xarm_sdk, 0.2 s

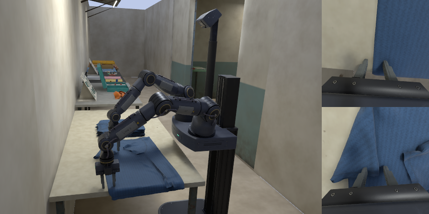R 565 -26 27, 0 0 -100, -96 -28 0, 43. L 614 349 13, -5 0 -100, -100 -6 5, 40. Base. Camera 651 1474 706, -24 -94 -26, -97 23 4
right.set_servo_cartesian([564.5, -26.4, 27.1, 179.8, 0.0, -73.8])
right.set_gripper_position(332)
left.set_servo_cartesian([614.0, 348.9, 13.5, 177.1, 0.1, -86.7])
left.set_gripper_position(310)
base.move(0.0, 0.0, 0.0)

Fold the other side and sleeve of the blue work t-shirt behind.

right.set_servo_cartesian([564.8, -26.3, 26.8, 179.8, 0.0, -73.8])
left.set_servo_cartesian([613.9, 348.7, 13.3, 177.0, 0.1, -86.7])
left.set_gripper_position(333)
base.move(0.1, 0.1, 0.0)
